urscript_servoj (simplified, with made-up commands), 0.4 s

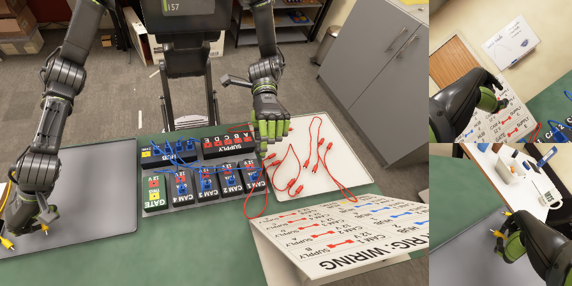R joints 40 32 -25 58 5 -77 72, 578 -479 20, -1 1 -100, 39 -92 -1, 2, tips 17 34 106, 18 57 107, 6 45 63, -10 43 56, -22 41 51. L joints 18 18 -26 116 -7 -45 29, 570 99 229, 71 -15 -68, -66 17 -73, 12, tips 15 -27 124, 15 -66 125, 6 -43 74, -10 -41 66, -21 -39 59. Torso joints 432. Base. Camera 792 -80 625, -54 16 -82, 21 98 5
right: servoj([0.6976, 0.5627, -0.4331, 1.0090, 0.0933, -1.3464, 1.2529])
right: rq_move(249)
right: set_thumb([0.017, 0.034, 0.106])
right: set_index([0.018, 0.057, 0.107])
right: set_middle([0.006, 0.045, 0.063])
right: set_ring([-0.010, 0.043, 0.056])
right: set_little([-0.022, 0.041, 0.051])
left: servoj([0.3168, 0.3169, -0.4556, 2.0267, -0.1272, -0.7782, 0.5035])
left: rq_move(222)
left: set_thumb([0.015, -0.027, 0.124])
left: set_index([0.015, -0.066, 0.125])
left: set_middle([0.006, -0.043, 0.074])
left: set_ring([-0.010, -0.041, 0.066])
left: set_little([-0.021, -0.039, 0.059])
set_torso([0.432])
set_base([0.000, 0.000, 0.0000])

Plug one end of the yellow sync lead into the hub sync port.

right: servoj([0.7183, 0.5100, -0.4443, 0.9301, 0.0476, -1.3386, 1.3215])
right: rq_move(255)
right: set_thumb([0.018, 0.038, 0.105])
right: set_index([0.019, 0.053, 0.105])
right: set_middle([0.006, 0.044, 0.063])
right: set_ring([-0.010, 0.042, 0.056])
right: set_little([-0.021, 0.041, 0.052])
left: servoj([0.3164, 0.3171, -0.4557, 2.0276, -0.1269, -0.7785, 0.5034])
left: set_middle([0.006, -0.043, 0.075])
left: set_ring([-0.010, -0.041, 0.065])
left: set_little([-0.021, -0.039, 0.058])
set_base([0.000, 0.000, -0.0003])
